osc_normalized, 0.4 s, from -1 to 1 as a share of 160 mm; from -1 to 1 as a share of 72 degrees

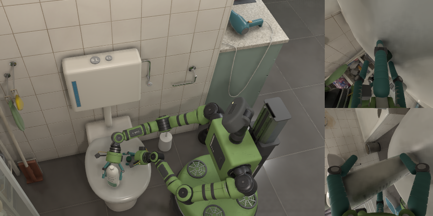R 675 -97 92, 36 79 -50, 28 -60 -75, 102. L 545 -233 27, 63 -48 -62, -49 38 -79, 62. Camera 729 710 1846, -21 -55 -80, -96 27 7

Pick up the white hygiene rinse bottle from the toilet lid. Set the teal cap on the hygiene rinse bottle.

[0.008, 0.034, 0.000, 0.000, 0.000, 0.000, -0.31, 0.000, -0.001, 0.000, 0.000, 0.000, 0.000, 0.45]
